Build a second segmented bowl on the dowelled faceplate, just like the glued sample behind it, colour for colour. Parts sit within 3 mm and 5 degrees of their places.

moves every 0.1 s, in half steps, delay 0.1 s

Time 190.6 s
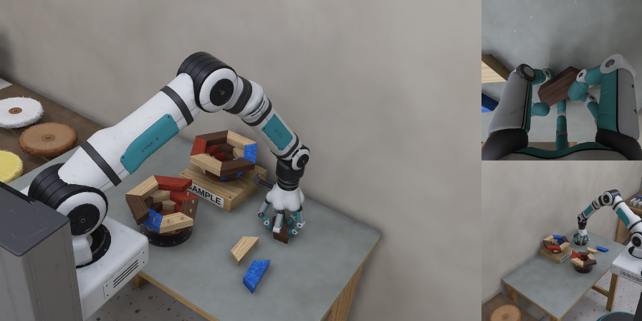C535 R542757536500600500600500503051t500467648i526492608m520528649r480528648l475491608e486623489

Rt500504501m498498500
Rt500504501m498498500r501498500
Rr501498500
Rt500504500m499498500r501498500
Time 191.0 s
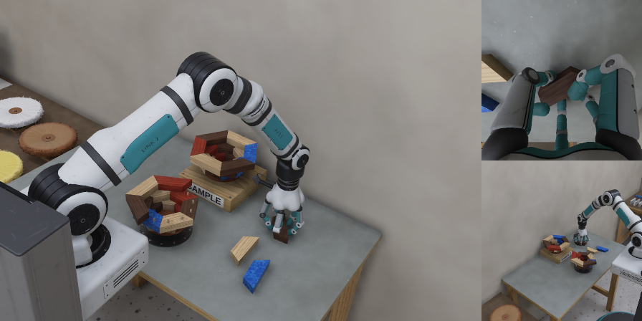C535 R542757536500600500600500503045t500472649i526492608m519526649r481526649l475491608e486623489

Rt500504500m499498500r501498500
Rt500504500
Rt500504500m499498500r501498500
R499492498t500504500
R499482498t500504500m499498500
R499468498
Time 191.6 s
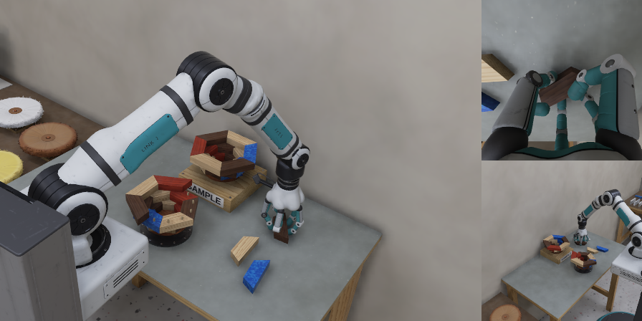C535 R542756536500600500600500503043t500474651i526492608m518525650r482525649l475491608e486623489

R496458498t500504500
R480452500500496500500
R458450502500492500500
R438446502500488500500
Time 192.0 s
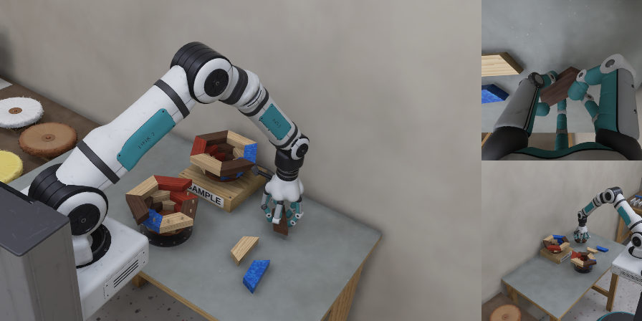C535 R540748536500600500600500505042t500474652i526492608m518525650r482525650l475491608e483618488

R424446503500484500500
R411446505500482500500
R401448505500480500500
R395450504498480501500
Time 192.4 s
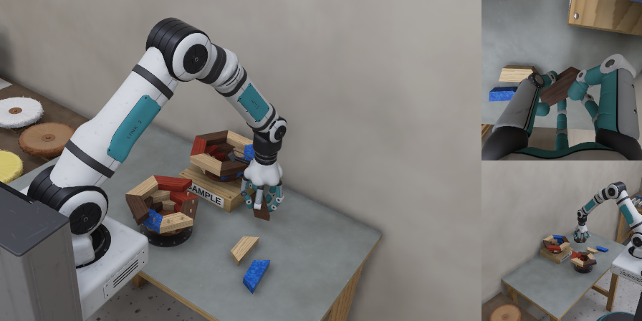C535 R523737538501600500599499517042t500474652i526492608m518525650r482525650l475491608e472605485

R392452504498480501500
R395458504500478503500
R400464504501478502500
R407472503500482500500
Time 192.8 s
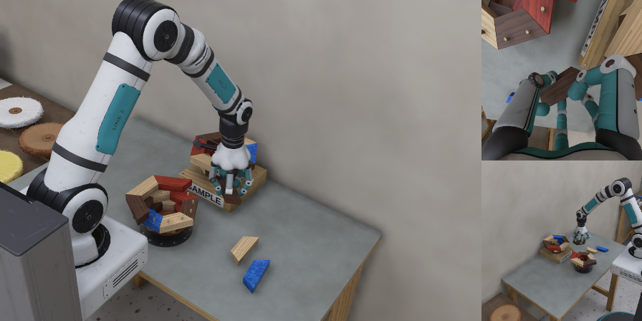C535 R500728539501600500595499532042t500474652i526492608m518525650r482525650l475491608e458594481

R414480503498484501500
R429492499500486503500
R445502497500490503500
R468516497
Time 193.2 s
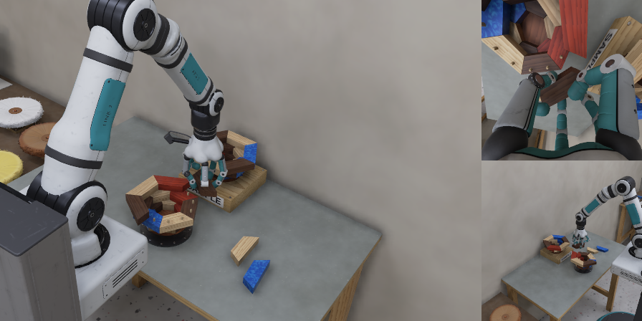C535 R483725540501600500590499543042t500474652i526492608m518525650r482525650l475491608e448589478

R486526498501498502500
R496528495
R498518494
R498508494
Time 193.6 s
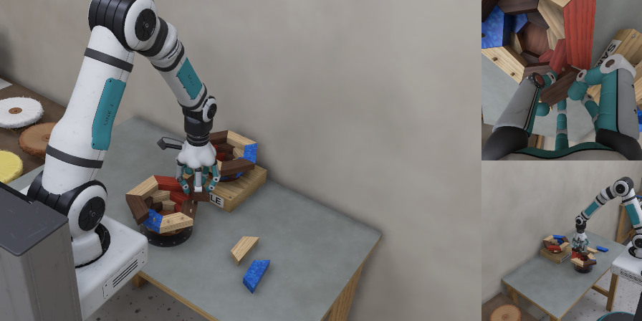C535 R480730540500600500590500544042t500474652i526492608m518525650r482525650l475491608e448590480

hold
hold
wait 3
R503498498
hold
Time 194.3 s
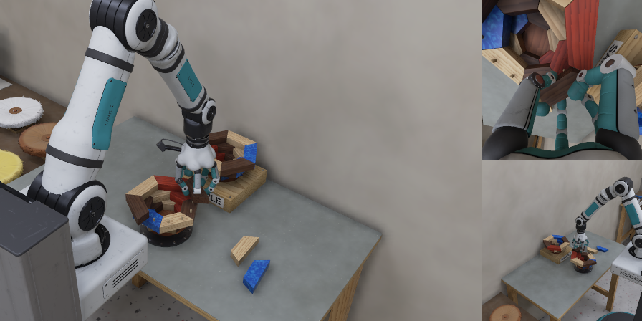C535 R480730539500600500590500544042t500474652i526492608m518525650r482525650l475491608e448591481

hold
hold
R495500494
R488502491
R490502493
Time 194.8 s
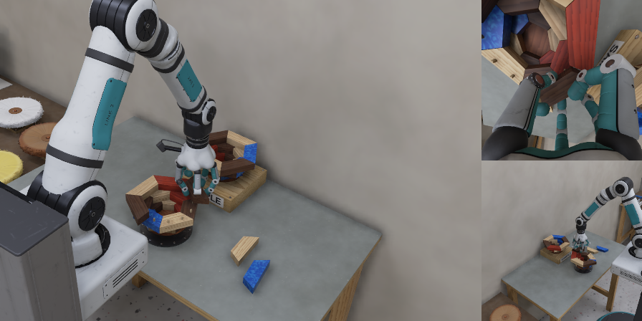C535 R479731539500600500590500544042t500474652i526492608m518525650r482525650l475491608e448591481

R496502495
R500506497
R502508496
R500506497
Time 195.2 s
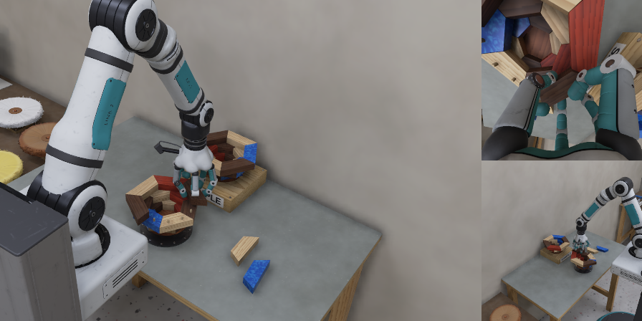C535 R478732538500600500590500544042t500475652i526492608m518526650r482525650l475491608e448591481

hold
R500498497
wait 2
R500502497
R500504497
